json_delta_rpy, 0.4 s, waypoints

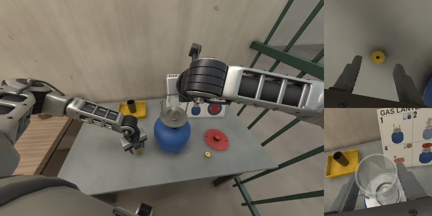R 455 68 378, 71 32 -63, 41 -91 0, 57. L 321 220 59, 0 0 -100, 76 -65 0, 51. Base. Head 17 45. Camera 118 23 611, 68 20 -71, 29 -96 0

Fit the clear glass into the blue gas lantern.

{"right": {"position": {"x": -1.1, "y": -0.1, "z": -22.3}, "rotation": {"roll": -0.4, "pitch": -0.1, "yaw": 1.5}, "grip": 0.48}, "left": {"position": {"x": 0.1, "y": 0.2, "z": 0.2}}, "base": {"forward": -0.1, "left": 0.0, "turn_left": 0.0}, "head": {"pan": -0.1, "tilt": -0.1}}
